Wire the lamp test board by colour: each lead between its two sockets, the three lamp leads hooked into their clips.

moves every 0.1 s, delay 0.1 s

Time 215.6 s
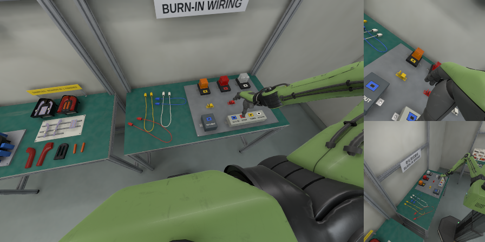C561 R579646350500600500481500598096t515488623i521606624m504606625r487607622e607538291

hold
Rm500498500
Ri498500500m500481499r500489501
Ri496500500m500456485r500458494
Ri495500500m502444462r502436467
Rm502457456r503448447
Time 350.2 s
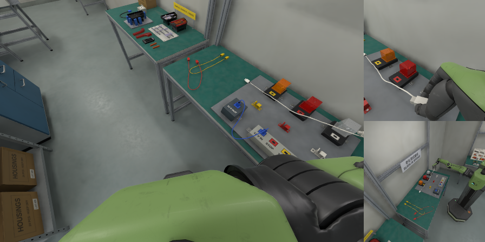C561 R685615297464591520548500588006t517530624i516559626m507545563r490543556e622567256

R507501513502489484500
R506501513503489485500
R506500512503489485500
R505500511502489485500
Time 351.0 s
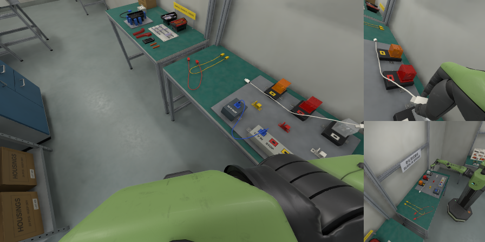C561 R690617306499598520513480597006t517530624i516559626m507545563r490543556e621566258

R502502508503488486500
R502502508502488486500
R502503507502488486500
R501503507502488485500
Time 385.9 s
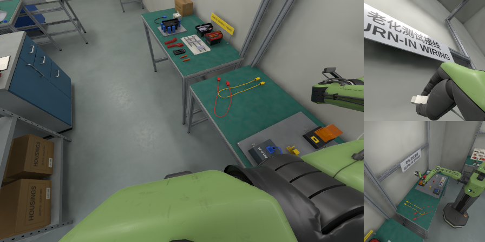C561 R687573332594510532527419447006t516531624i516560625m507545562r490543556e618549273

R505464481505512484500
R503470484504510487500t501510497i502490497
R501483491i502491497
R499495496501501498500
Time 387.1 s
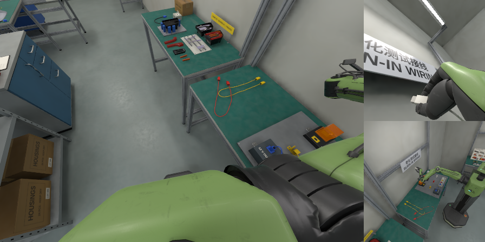C561 R688558325598488518502421439006t516531625i516560625m507545562r490543556e617548275

hold
R500499499
hold
hold
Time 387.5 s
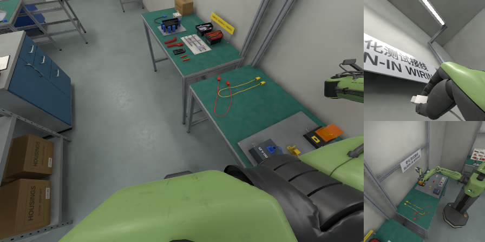C561 R689559325598488518502421439006t516531625i516560625m507545562r490543556e617548275

hold
R500498500
R500493500e500494500
R499485500e500486500
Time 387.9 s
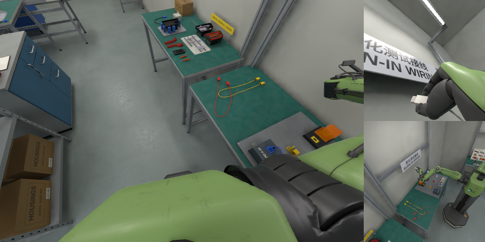C561 R689559325598488518502421439006t516531625i516560625m507545562r490543556e617547275

R498481500e500482500
R498484499e500485500
Re500493500
hold
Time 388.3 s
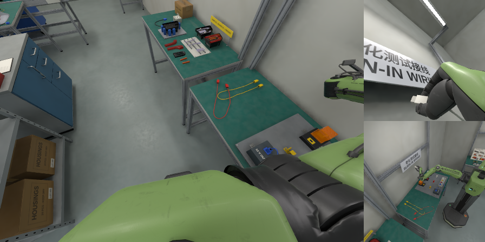C561 R688559325598488518502421439006t516531625i516560625m507545562r490543556e617548275

hold
hold
hold
hold
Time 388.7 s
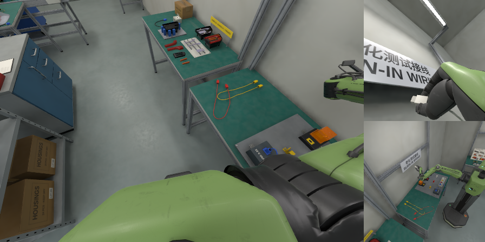C561 R688559325598488518502421439006t516531625i516560625m507545562r490543556e617548275

R500499500
B498500500
B492500502
B483500505
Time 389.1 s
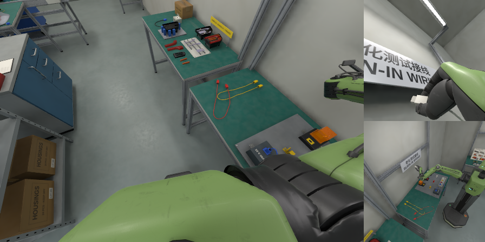C561 R689559325598488518502421439006t516531625i516560625m507545562r490543556e618548273

B472500510
B462499516
B452498520
B444498522
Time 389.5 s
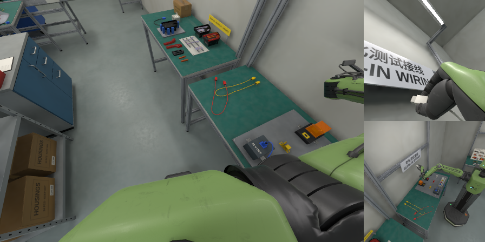C561 R689559325598488518502421439006t516531625i516560625m507545562r490543556e617548272

R499499500 B438498521
B433497521
B429497521
Rt499509497 B428497519
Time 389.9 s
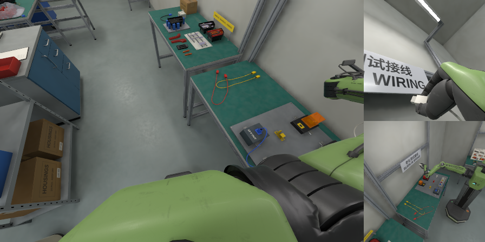C561 R688559325598488518502421439006t516531625i516560625m507545562r490543556e618548272

R500500499 B428497517
B429497517
B431497515
B437498512
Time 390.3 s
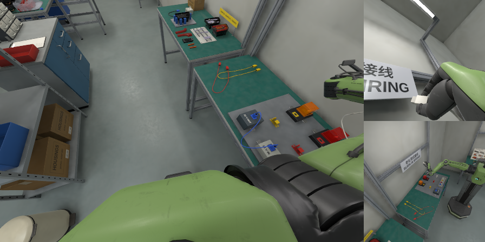C561 R688559325598488518502421439006t515532624i516560625m507545562r490543556e617548275

B443498509
B450498508
B459498507
B469498504
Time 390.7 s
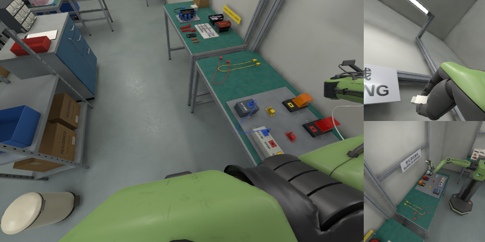C561 R689559325598488518502421439006t515532624i516560625m507545562r490543556e617548274

B480499501
B490499499
B492499494
B484499486
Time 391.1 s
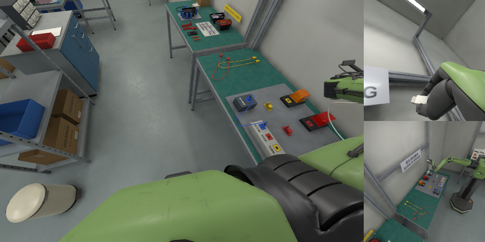C561 R688559325598488518502421439006t515532624i516560625m507545562r490543556e617548274

B469499474
R502498493 B455500459
B444502446
R502499493t501509498 B438503439
